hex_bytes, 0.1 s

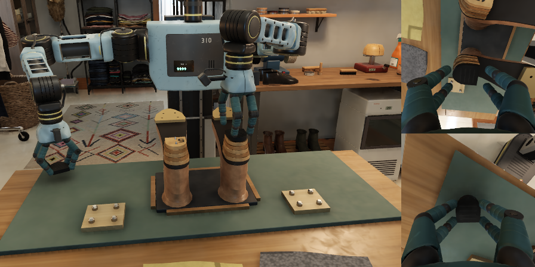R -398 448 875, 0 100 0, 81 0 58, 35, tips 19 -25 130, 19 26 130, -19 28 131, -19 -28 130. L 82 284 764, 0 100 0, -26 -1 96, 58, tips 18 37 131, 19 -37 131, -19 -38 131, -19 37 131. Base. Camera 1383, 0 37 93, 100 0 0

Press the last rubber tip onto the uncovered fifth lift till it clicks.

800800800800800800D1E8008008008008008008008008008008008008047F87F28008025F57BB8007F1800800800800800800800800800800800800800
